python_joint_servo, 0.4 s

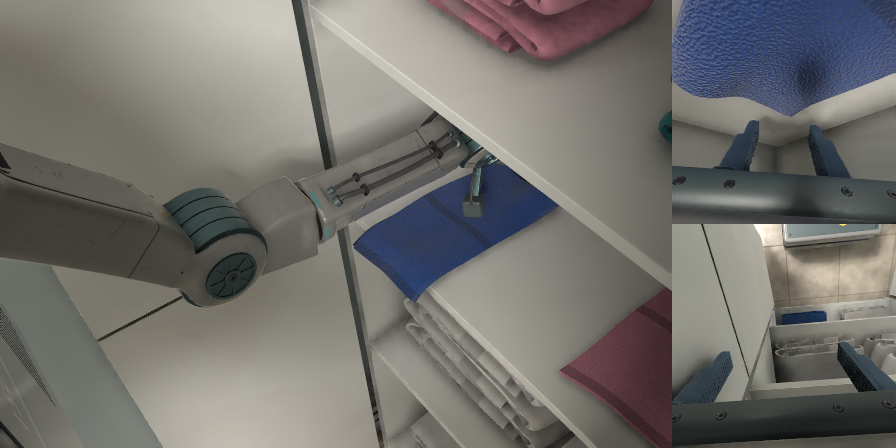R joints 5 0 106 0 -111 0, 475 -240 940, 0 0 -100, 0 100 0, 110. L joints 35 0 47 -27 -51 44, 792 313 894, 54 35 -77, -54 84 0, 51. Torso joints 945. Camera 188 -330 1759, 30 59 -75, 81 -57 -13
right.servo_j([0.095, 0.000, 1.846, -0.001, -1.940, 0.000])
right.gripper.move(0.110)
left.servo_j([0.614, 0.000, 0.829, -0.471, -0.885, 0.772])
left.gripper.move(0.051)
torso.move(0.945)

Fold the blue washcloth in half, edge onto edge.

right.servo_j([0.095, 0.001, 1.847, 0.001, -1.941, 0.000])
left.servo_j([0.659, 0.000, 0.691, -0.521, -0.812, 0.855])
left.gripper.move(0.030)
